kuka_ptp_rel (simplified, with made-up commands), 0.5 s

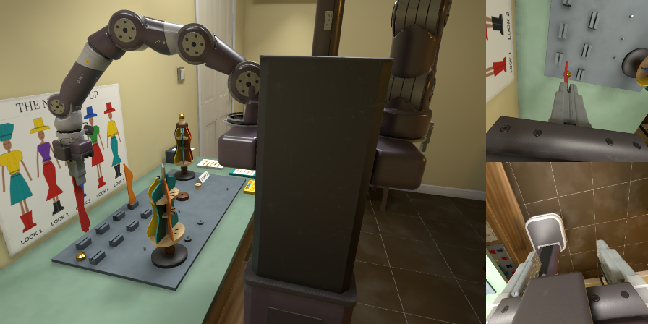R joints 21 -6 47 114 0 25 -21, 303 -279 350, 0 0 -100, 0 -100 0, 94. L joints 106 56 12 72 0 40 75, -73 666 254, 0 0 -100, 0 -100 0, 3. Torso joints 886. Base. Camera -712 -6 621, 90 24 -35, 26 -96 2

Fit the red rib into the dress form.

L: PTP_REL {A1 3.68, A2 -18.99, A3 3.93, A4 17.86, A5 0.18, A6 -2.96, A7 -22.46}
L: GRIP(0.2)
